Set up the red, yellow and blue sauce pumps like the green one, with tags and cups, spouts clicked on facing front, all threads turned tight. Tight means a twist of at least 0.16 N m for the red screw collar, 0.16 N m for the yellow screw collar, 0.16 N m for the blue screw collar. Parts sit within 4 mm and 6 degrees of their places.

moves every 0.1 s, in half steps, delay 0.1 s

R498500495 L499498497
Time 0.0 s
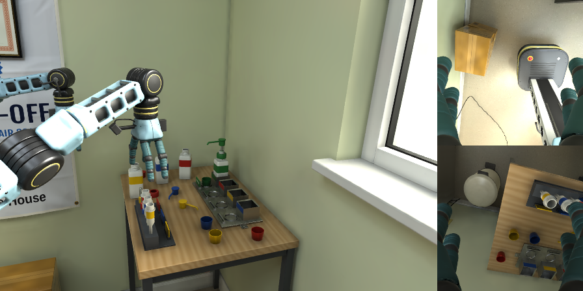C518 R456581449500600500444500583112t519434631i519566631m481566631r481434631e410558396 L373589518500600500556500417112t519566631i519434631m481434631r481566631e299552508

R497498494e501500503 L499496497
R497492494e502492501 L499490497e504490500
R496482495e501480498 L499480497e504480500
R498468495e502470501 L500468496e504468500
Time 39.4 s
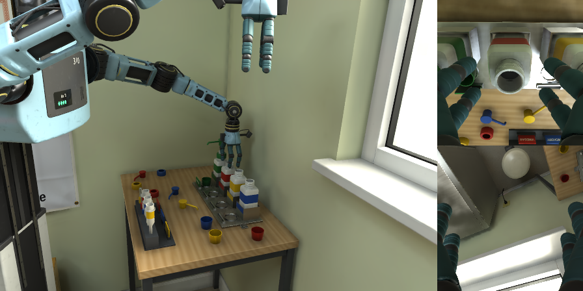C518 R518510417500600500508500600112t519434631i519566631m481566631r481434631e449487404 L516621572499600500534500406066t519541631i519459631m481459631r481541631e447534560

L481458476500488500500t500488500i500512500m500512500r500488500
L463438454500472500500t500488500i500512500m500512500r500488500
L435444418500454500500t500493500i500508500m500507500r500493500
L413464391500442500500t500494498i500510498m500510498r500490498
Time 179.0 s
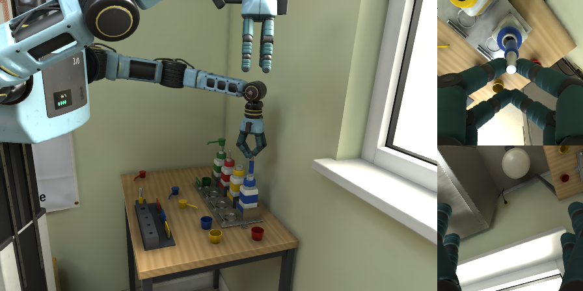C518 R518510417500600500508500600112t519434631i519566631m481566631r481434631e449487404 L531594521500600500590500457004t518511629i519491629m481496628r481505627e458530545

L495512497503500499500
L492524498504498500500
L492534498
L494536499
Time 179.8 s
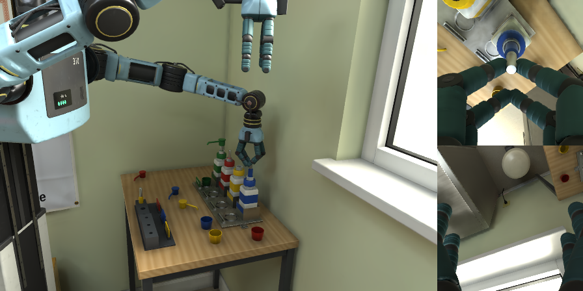C518 R518510417500600500508500600112t519434631i519566631m481566631r481434631e449487404 L530605521500600502591501458004t518511629i519491629m481496628r481505627e459535543

L496528500
hold
hold
hold
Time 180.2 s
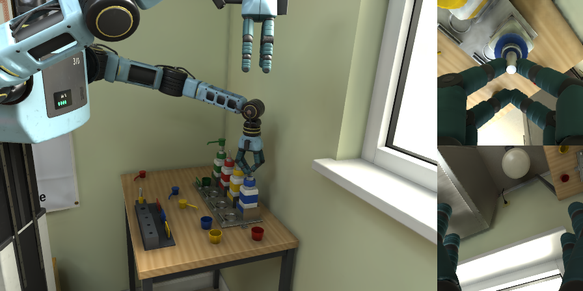C518 R518510417500600500508500600112t519434631i519566631m481566631r481434631e449487404 L531610521500600502591501458004t518511629i519491629m481496628r481505627e459536542

Lt500486493i500523487m500519488r500481488
Lt500499500i500500499m500501500r500501500
Lt500502500i500498500m500498500r500502500
Lt500503500i500497500m500497500r500503500
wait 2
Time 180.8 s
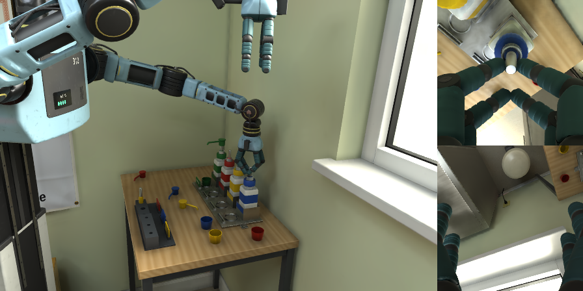C518 R518510417500600500508500600112t519434631i519566631m481566631r481434631e449487404 L530610521500600502591501458011t518514629i519487629m481493628r481508628e459536542

hold
Lt500500501i500497501m500494502r500505502
L496482498t500502501i500496501m500492502r500507502
L496458498t500502502i500495502m500491503r500508503
L475446496t500504501i500495501m500492502r500508502
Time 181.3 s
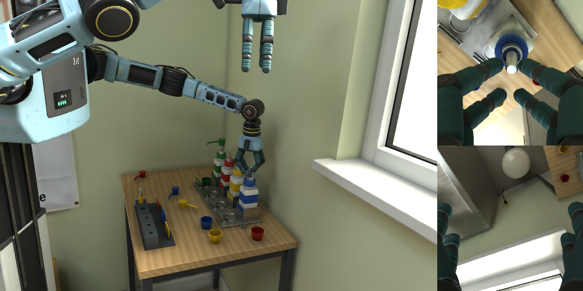C518 R518510417500600500508500600112t519434631i519566631m481566631r481434631e449487404 L530608521500600502591501458016t518517630i519484630m481486630r481514630e459536543

L434458492500496500500i500496501e469474567
Re502504501 L388478489500494500500
L358494486500490500500m500498500
L344500488497490501500
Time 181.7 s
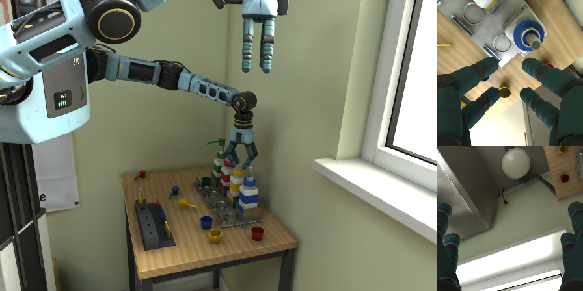C518 R518510417500600500508500600112t519434631i519566631m481566631r481434631e449488404 L517603519501600503592500460023t518520631i519481631m481481631r481519631e451532556

L339504488496488503500m500499500
L340510490498488504500
L341516493498488504500
L342524500498490504500
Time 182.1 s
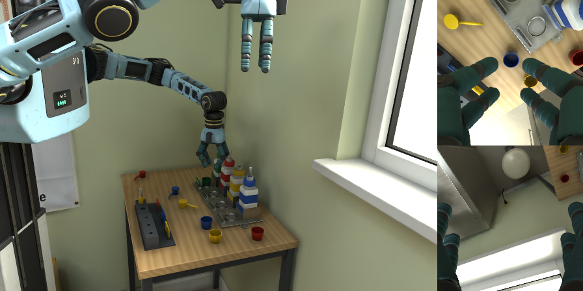C518 R518510417500600500508500600112t519434631i519566631m481566631r481434631e449487404 L492604518501600502594500466023t518520631i519480631m481480631r481519631e438530569

L342532508498490504500
L345538516499488502500
L347546521499488502500
L351554526499488502500
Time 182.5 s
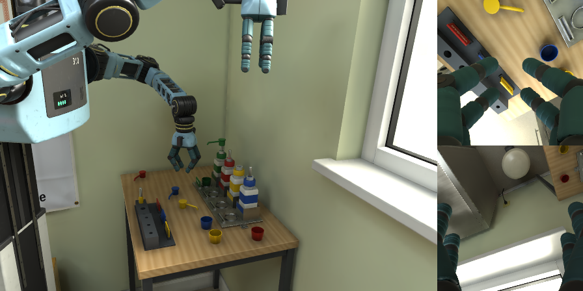C518 R518510417500600500508500600112t519434631i519566631m481566631r481434631e449488404 L467610520501600501596499472023t518520631i519480631m481480631r481519631e423529577

L355558530499488502500
L360562535499490502500
L361564537499490502500
L371560534499490502500
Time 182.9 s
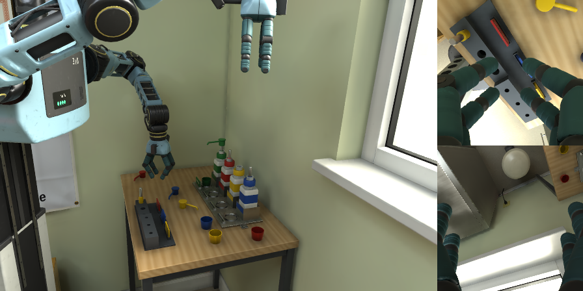C518 R518510417500600500508500600112t519434631i519566631m481566631r481434631e449488404 L444621526501600501598500478023t518520631i519480631m481480631r481519631e409526581

L389550530497492501500
L419534521499494502500
L453518512
L478508502500498500500
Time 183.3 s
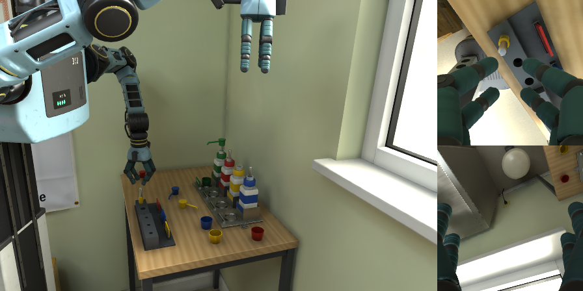C518 R517510417500600500508500600112t519434631i519566631m481566631r481434631e449488404 L429627530500600500598500482023t518520631i519480631m481480631r481519631e403523582

L494502499
hold
hold
L498522499
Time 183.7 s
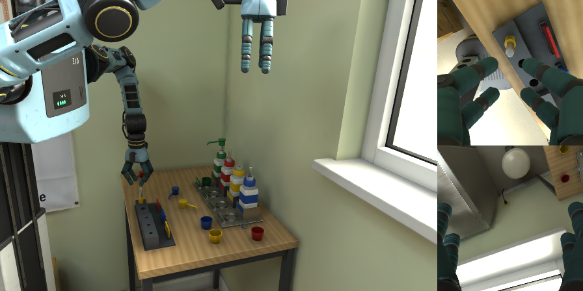C518 R518511417500600500508500600112t519434631i519566631m481566631r481434631e449488404 L429628530500600500598500482023t518520631i519480631m481480631r481519631e403523582

L496544498
L497560496
L499558497t500496500i500505500m500505500r500496500
L499542497
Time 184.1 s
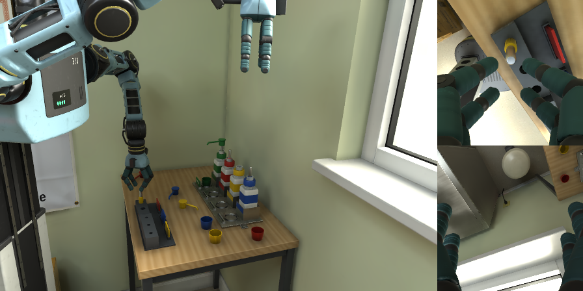C518 R518510417500600500508500600112t519434631i519566631m481566631r481434631e449488404 L429636530500600500598500482022t518519631i519481631m481481631r481519631e408528581

L498524499t500496500i500505500m500505500r500496500
Lt500496500i500505500m500505500r500496500
Lt501500500i500501500m500501500r500499500
Lt500490497i500516494m500516494r500485494
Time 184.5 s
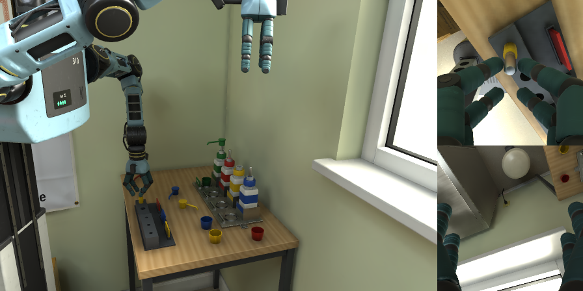C518 R518510417500600500508500600112t519434631i519566631m481566631r481434631e449488404 L429639530500600500598500482011t518514631i519487631m481487631r481515631e409530581

Lt500498500i500502500m500502500r500497500
Lt500488495i500518492m500517492r500483492
Lt500478488i500532479m500527482r500473483
Lt500475485i500536474m500531477r500469478
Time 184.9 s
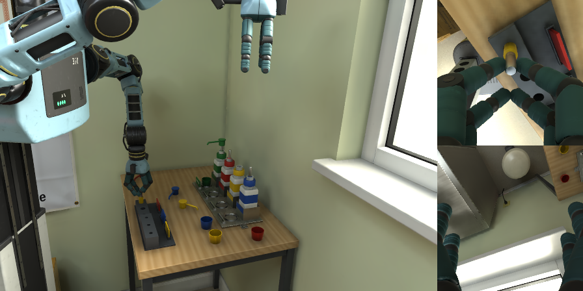C518 R518510417500600500508500600112t519434631i519566631m481566631r481434631e449488404 L429639530500600500598500482006t518512630i519490630m481495628r481506628e409530581

L496494498t500480489i500532479m500525483r500475484
L497468496t500481490i500530481m500524484r500477485
L503438499t500482491i500529482m500522485r500478486
L526416502i500528483m500522486r500479487
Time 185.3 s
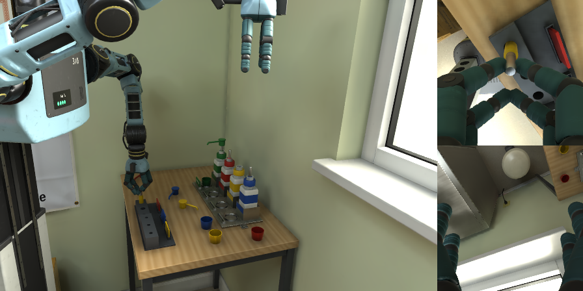C518 R518510417500600500508500600112t519434631i519566631m481566631r481434631e449488404 L429635530500600500598500482005t518511629i519490630m481495628r481505628e407528582

L553410507t500483492i500528484m500521487r500480488
L589418511i500527484
L617428514m500520488
L636438517t500484493i500526485r500481489
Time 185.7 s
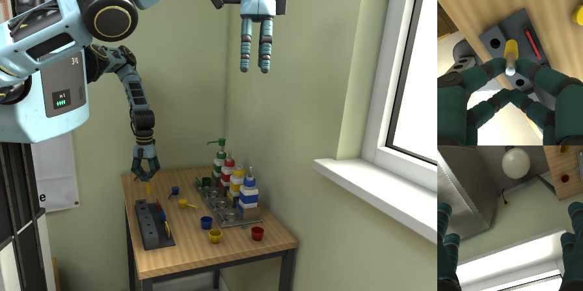C518 R517510417500600500508500600112t519434631i519566631m481566631r481434631e449488404 L441622532500600500598500482005t518511630i519490630m481495628r481505628e404522582

L644440519m500519489
L646442518t500485493i500525486r500482490
L645442517i500524487m500518490r500483491
L643442516t500486493i500523487m500517490r500484491e577518482
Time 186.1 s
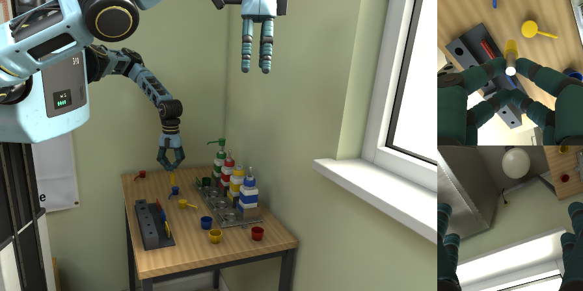C518 R518510417500600500508500600112t519434631i519566631m481566631r481434631e449488404 L465613536500600500598500482006t518511630i519490630m481495628r481506628e412525581

L643442516t500486494i500523488m500516491e583510476
L645440517i500522488r500485491
L645440520t500487494
L644440519m500515491
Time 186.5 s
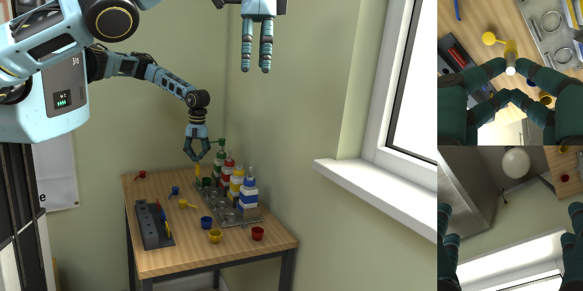C518 R518510417500600500508500600112t519434631i519566631m481566631r481434631e449488404 L489603539500600500598500482006t518512630i519490630m481495628r481506628e425527577

L644442519
L643442516
L638448516
L612474514
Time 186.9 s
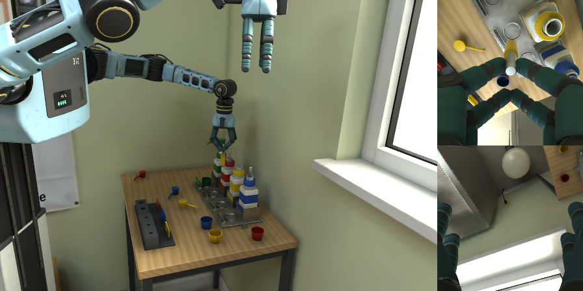C518 R518510417500600500508500600112t519434631i519566631m481566631r481434631e449488404 L513594542499600499598501482006t518512630i519490630m481495628r481506628e441528567

L583502510
L545516505
hold
hold
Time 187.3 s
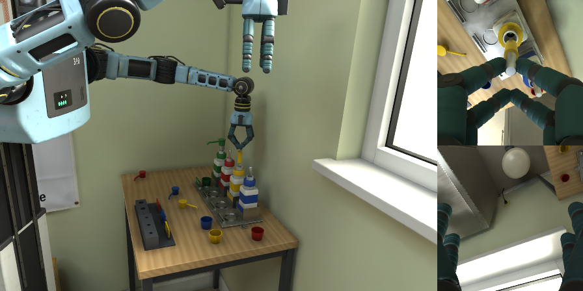C518 R518510417500600500508500600112t519434631i519566631m481566631r481434631e449488404 L524594543500600499598500482006t518512630i519490630m481495628r481506628e449529560

hold
hold
hold
L496512500502500501500
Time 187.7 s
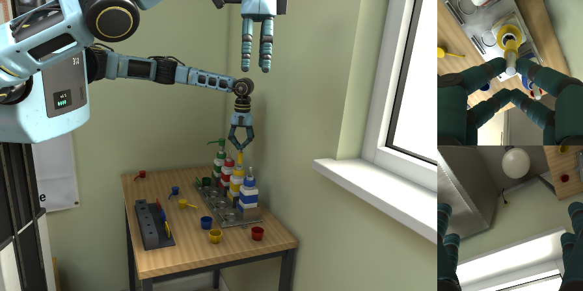C518 R518510417500600500508500600112t519434631i519566631m481566631r481434631e449488404 L524595544500600500598500482006t518512630i519490630m481495628r481506628e449529560

L494524503
L494532503
L495534502
L496544500
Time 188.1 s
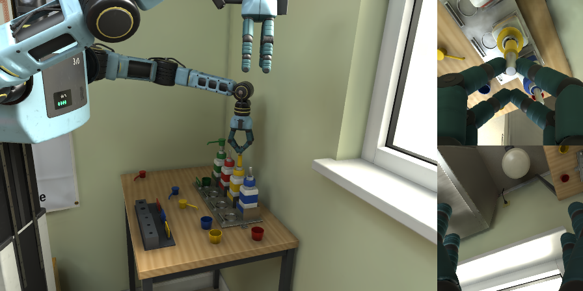C518 R518510417500600500508500600112t519434631i519566631m481566631r481434631e449488404 L523599544500600500598500482006t518512630i519490630m481495628r481506628e449531559

L496556498
L496556498
L497548496
L496528498
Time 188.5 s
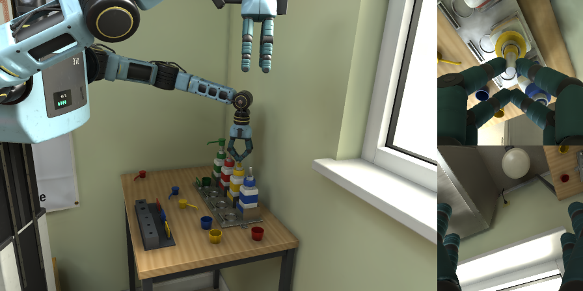C518 R518510417500600500508500600112t519434631i519566631m481566631r481434631e449488404 L523608544499600500598501482006t518512630i519490630m481495628r481506628e450534557

hold
hold
hold
Lt500493497i500512495m500508496r500492496
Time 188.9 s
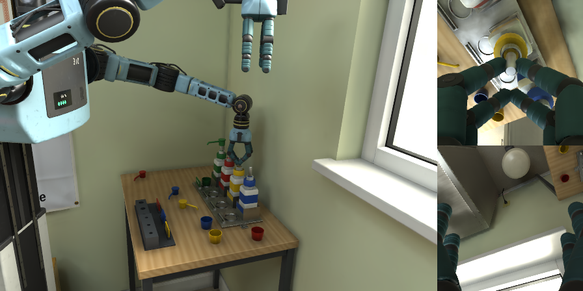C518 R518510417500600500508500600112t519434631i519566631m481566631r481434631e449488404 L523610544500600500598500482006t518512630i519490630m481495628r481506628e450535557

Lt500501500i500501500m500501500r500501500
Lt500502500i500498500m500498500r500502500
Lt500504500i500496500m500496500r500504500
Li500496500m500496500r500503500
